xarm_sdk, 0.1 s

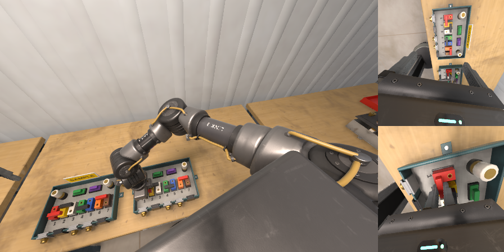R 382 56 57, 0 0 -100, 97 -26 0, 13. L 428 370 374, 0 0 -100, 84 -54 0, 110. Base. Head -28 49. Camera 117 -38 756, 58 -31 -75, -48 -88 0
right.set_servo_cartesian([382.3, 56.4, 56.5, 179.8, -0.3, 74.8])
right.set_gripper_position(98)
left.set_servo_cartesian([428.3, 369.6, 373.5, 180.0, -0.1, 57.3])
left.set_gripper_position(850)
base.move(0.0, 0.0, 0.0)
head.move(-28.5, 48.8)

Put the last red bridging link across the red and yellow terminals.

right.set_servo_cartesian([382.4, 56.6, 53.4, 179.8, -0.3, 74.9])
right.set_gripper_position(214)
left.set_servo_cartesian([429.9, 370.5, 372.7, 180.0, 0.0, 57.3])
